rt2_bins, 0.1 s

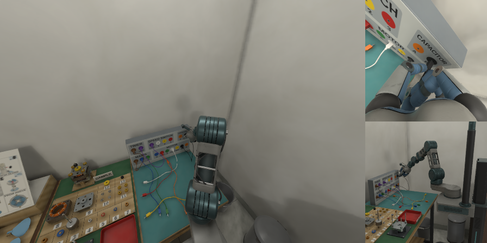R 686 -220 182, 70 2 -71, 3 -100 0, 1, tips 0 -10 157, -23 0 94, 0 10 157, 17 0 122. Base. Camera 20 126 761, 79 -35 -51, -41 -91 0

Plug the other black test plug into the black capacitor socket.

0 131 128 128 128 128 128 255 128 129 128 128 128 128 128 126 127 128 128 128 128 128 128
